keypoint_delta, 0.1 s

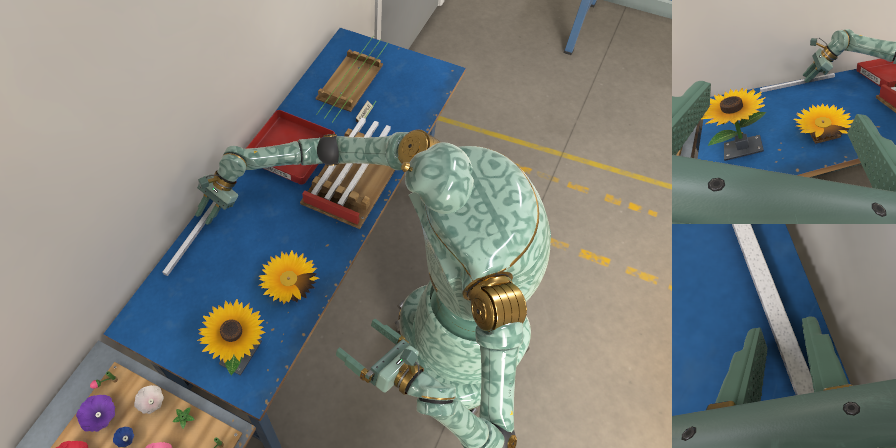R -466 1593 1081, -54 72 -43, -77 -22 59, 30. L 1 1308 551, -74 7 67, 65 31 69, 110. Base. Camera 1621, -3 84 55, 100 4 0

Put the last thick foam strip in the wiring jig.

R497511499 L500500500 B500500500
